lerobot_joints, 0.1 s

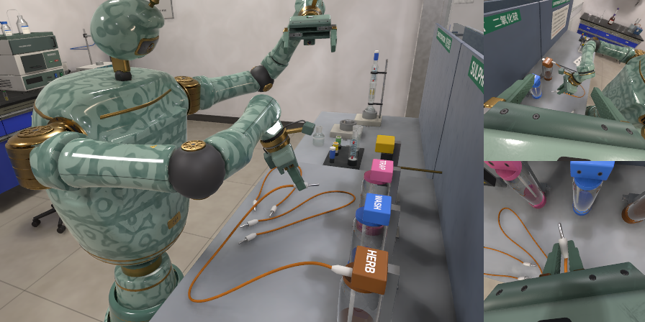R joints 98 -1 -89 94 -145 99 43, 466 124 228, 41 19 -89, 40 -92 -2, 15. L joints 89 64 -30 90 -86 113 -67, 440 295 539, 21 -87 -45, -97 -23 -1, 110. Torso joints 325. Base. Camera 649 -618 643, -38 83 -42, 92 40 -5
{"right_j1.pos": 97.9, "right_j2.pos": -1.2, "right_j3.pos": -88.6, "right_j4.pos": 93.9, "right_j5.pos": -144.9, "right_j6.pos": 98.7, "right_j7.pos": 43.2, "right_grip.pos": 14, "left_j1.pos": 89.0, "left_j2.pos": 63.6, "left_j3.pos": -29.9, "left_j4.pos": 90.4, "left_j5.pos": -85.9, "left_j6.pos": 112.9, "left_j7.pos": -67.5, "left_grip.pos": 100, "t1.pos": 324.7, "forward.pos": 0.0, "left.pos": 0.0, "turn_left.pos": 0.0}

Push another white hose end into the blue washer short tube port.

{"right_j1.pos": 98.7, "right_j2.pos": 0.2, "right_j3.pos": -90.4, "right_j4.pos": 90.7, "right_j5.pos": -144.7, "right_j6.pos": 99.6, "right_j7.pos": 47.5, "right_grip.pos": 0, "left_j1.pos": 88.7, "left_j2.pos": 63.7, "left_j3.pos": -29.9, "left_j4.pos": 90.4, "left_j5.pos": -85.9, "left_j6.pos": 112.8, "left_j7.pos": -67.7, "left_grip.pos": 100, "t1.pos": 325.9, "forward.pos": -0.2, "left.pos": 0.0, "turn_left.pos": 0.0}
